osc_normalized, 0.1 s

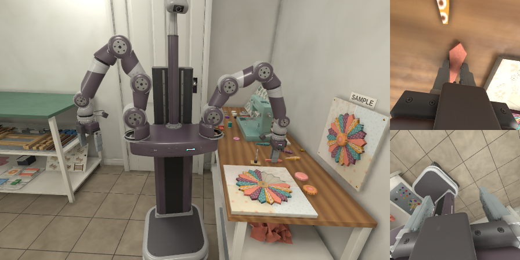R 92 -392 128, 0 0 -100, -56 -83 0, 94. L 111 535 20, 0 -1 -100, 98 -22 0, 24. Base. Camera 1006 -48 576, -91 14 -38, 14 99 3

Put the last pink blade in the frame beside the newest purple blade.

[0.000, 0.000, 0.000, 0.000, 0.000, 0.000, -1.00, 0.001, -0.001, 0.032, 0.000, 0.000, 0.000, 0.63, 0.000, 0.000, 0.000]
